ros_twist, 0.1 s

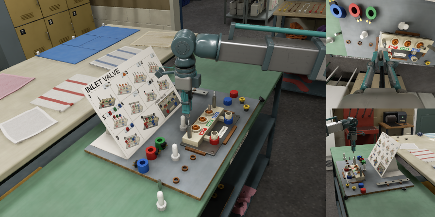R 677 240 189, 0 1 -100, 16 -99 -1, 11. Camera 288 939 709, 48 -69 -54, -85 -52 -9

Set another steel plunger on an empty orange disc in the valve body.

twist: {linear: {x: 0.012, y: -0.118, z: -0.122}, angular: {x: -0.01, y: -0.02, z: -0.35}}
gripper: {position: 0.007}
